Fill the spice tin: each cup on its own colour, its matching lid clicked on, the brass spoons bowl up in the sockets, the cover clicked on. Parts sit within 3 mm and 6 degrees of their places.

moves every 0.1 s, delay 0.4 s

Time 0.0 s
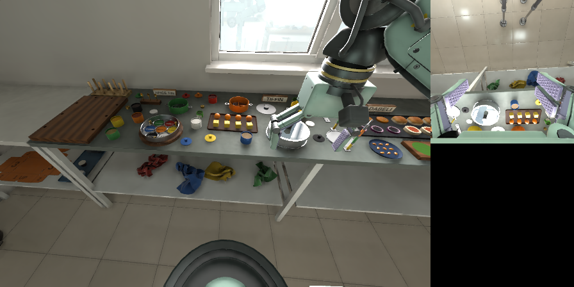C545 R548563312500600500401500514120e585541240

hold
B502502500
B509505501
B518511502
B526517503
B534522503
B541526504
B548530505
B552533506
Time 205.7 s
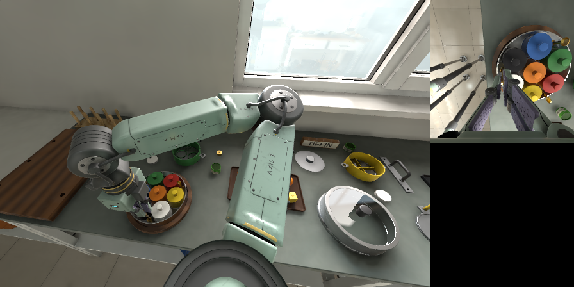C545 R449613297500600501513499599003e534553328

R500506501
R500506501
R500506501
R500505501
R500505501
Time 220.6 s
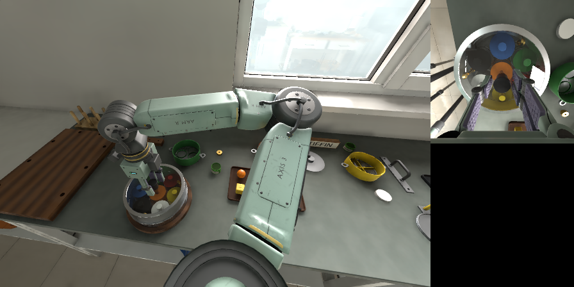C545 R451612317500600500513500599043e542552325

R500490500
R500478498500500500527
R499465491
R498457483
R496454475
R496459471
R496467474e490485497
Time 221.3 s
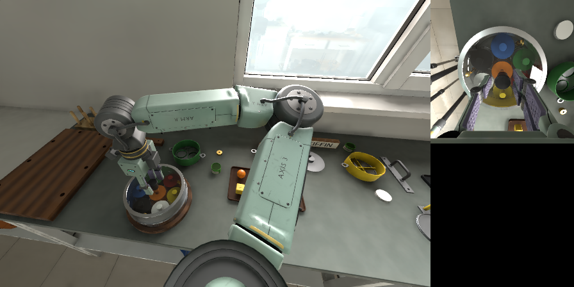C545 R451606316500600500513500599045e541548323

R497478481e490496503
R499489491e494502504
R500497497
R500500500499500500500
hold
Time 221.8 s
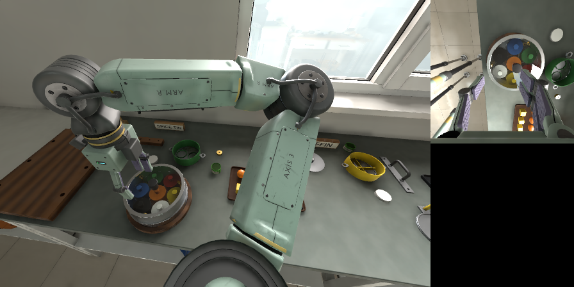C545 R450585304500600501513499599070e537538321

hold
hold
hold
hold
hold
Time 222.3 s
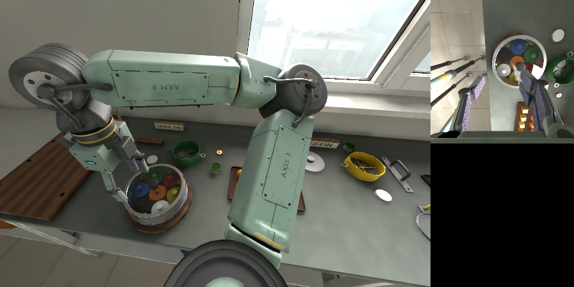C545 R450583302500600500513500599070e536539321

hold
hold
hold
hold
hold
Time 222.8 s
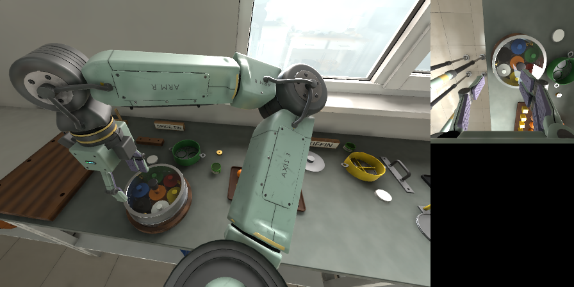C545 R450583302500600500513500599070e536539321

hold
hold
hold
hold
hold
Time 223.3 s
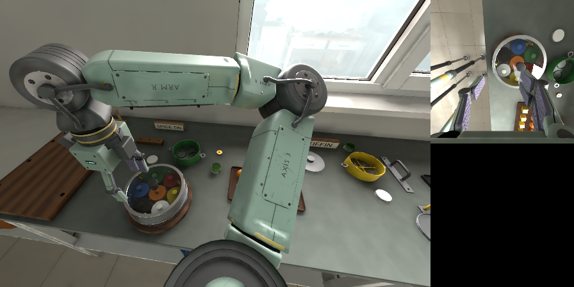C545 R450583302500600500513500599070e536539321

done
